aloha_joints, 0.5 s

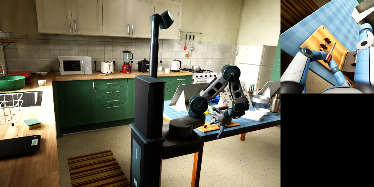R joints -18 52 31 136 -50 35 -14, 459 154 74, -2 76 -64, 100 3 0, 12, tips 0 -16 156, 108 0 150, 0 16 156, -108 0 150. Torso joints 528. Base. Camera -586 -913 633, 37 90 -24, 93 -37 3
[-0.316, 0.912, 0.533, 2.380, -0.868, 0.617, -0.239, 0.08, 0.000, -0.016, 0.156, 0.108, 0.000, 0.150, 0.000, 0.016, 0.156, -0.108, 0.000, 0.150, 0.528, 0.000, 0.000, 0.000]

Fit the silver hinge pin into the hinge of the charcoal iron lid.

[-0.209, 0.727, 0.715, 1.941, -1.068, 0.714, 0.093, 0.00, 0.000, -0.004, 0.150, 0.107, 0.000, 0.151, 0.000, -0.003, 0.146, -0.105, 0.000, 0.152, 0.528, 0.000, 0.000, 0.000]
